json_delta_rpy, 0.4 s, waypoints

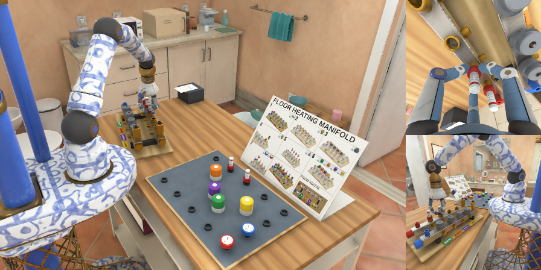R 443 340 99, 0 1 -100, -23 97 2, 21, tips 0 -17 146, 17 10 145, -17 10 145. Base. Camera -97 -944 801, 47 71 -52, 84 -54 1

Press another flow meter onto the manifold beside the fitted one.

{"arm": {"position": {"x": 0.1, "y": 0.3, "z": 3.3}, "rotation": {"roll": 0.0, "pitch": 0.1, "yaw": 0.0}, "grip": 0.06, "thumb": {"thumb_x": 0.0, "thumb_y": -0.8, "thumb_z": -0.1}, "index": {"index_x": 0.2, "index_y": 0.0, "index_z": 0.5}, "middle": {"middle_x": 0.0, "middle_y": -0.1, "middle_z": 0.4}}, "base": {"forward": 0.0, "left": 0.1, "turn_left": 0.0}}
